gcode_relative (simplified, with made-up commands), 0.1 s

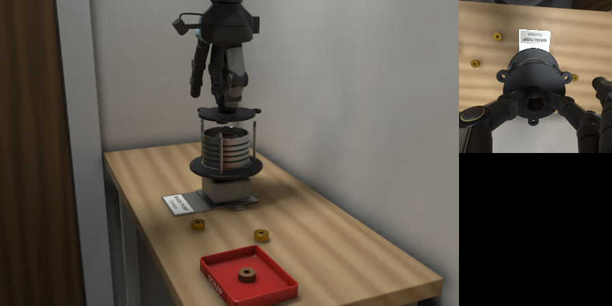R 626 -60 210, 1 3 -100, 26 97 3, 27, tips 0 -27 175, 30 95 177, 0 24 177, -30 94 177. Camera 51 -839 409, 57 76 -31, 80 -60 0

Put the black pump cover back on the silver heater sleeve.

G91 G1 X-1.1 Y0.8 Z-4.2 A-0.1 B-0.1 C-0.4 S12.0
